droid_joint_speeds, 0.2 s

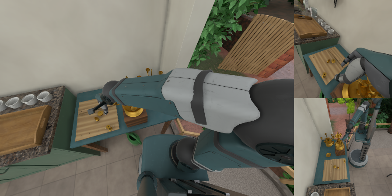R joints -63 -4 125 22 27, 241 420 424, -22 16 -96, 74 67 -6, 20, tips 15 22 125, 15 71 125, 7 44 74. Torso joints 715. Base. Head 3 56. Camera 10 176 895, 56 3 -83, 5 -100 0

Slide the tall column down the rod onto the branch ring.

[-0.18, 0.60, 0.20, -0.92, 0.10, 0.79, 0.000, 0.000, 0.000, 0.000, 0.000, 0.000, 0.000, 0.000, 0.000, 0.000, 0.000, 0.000, 0.00, 0.00, 0.00]
